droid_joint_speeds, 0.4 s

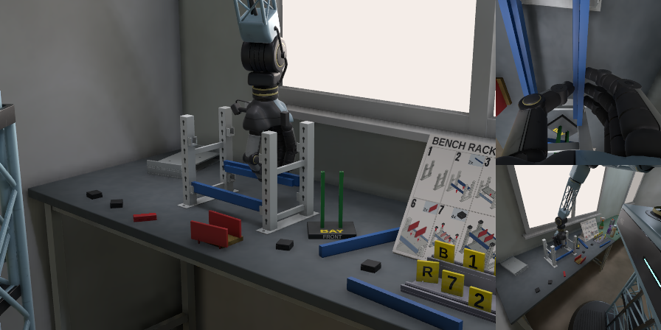R joints 58 78 14 86 -41 17 18, 538 -498 93, 7 -2 -100, 83 -55 7, 14, tips 0 -19 175, 30 17 177, 0 18 177, -30 18 178. Torso joints 782. Camera -1200 -755 604, 95 17 -27, 17 -99 -1

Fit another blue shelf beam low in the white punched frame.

[0.00, 0.05, 0.02, -0.09, 0.01, 0.06, -0.02, 1.00, 0.000, 0.000, 0.000, 0.000, 0.000, 0.000, 0.000, 0.000, 0.000, 0.000, 0.000, 0.000, 0.000]
